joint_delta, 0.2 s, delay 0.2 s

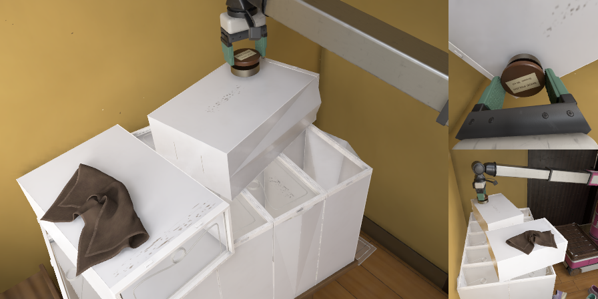R joints -7 101 355 373 0 -101 20, 1176 144 982, 0 0 -100, 24 97 0, 73. Camera 451 713 1461, 64 -42 -64, -61 -79 -8

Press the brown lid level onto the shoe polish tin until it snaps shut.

R500492498498500508500490
